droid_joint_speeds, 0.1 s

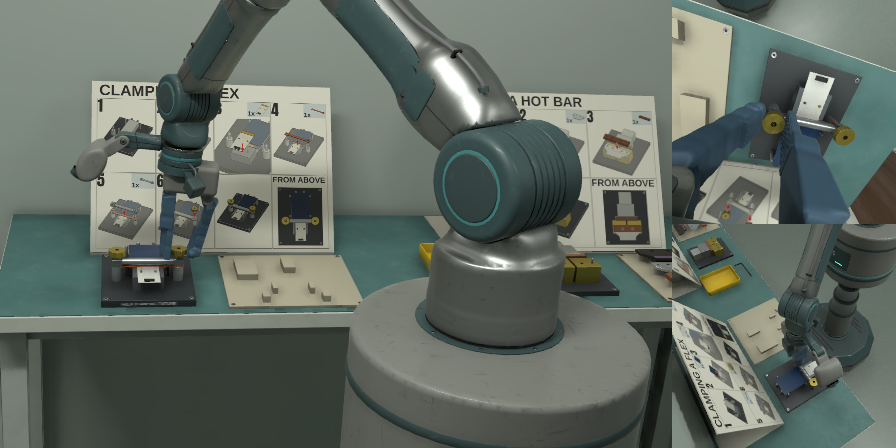R joints -27 53 86 7 38 27, 589 309 63, 0 9 -100, 8 99 9, 24. Torso joints 286. Camera -1053 498 727, 90 -25 -34, -24 -97 7

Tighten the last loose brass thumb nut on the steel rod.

[-0.03, 0.02, -0.05, -0.29, 0.01, 2.47, 0.82, 0.000]
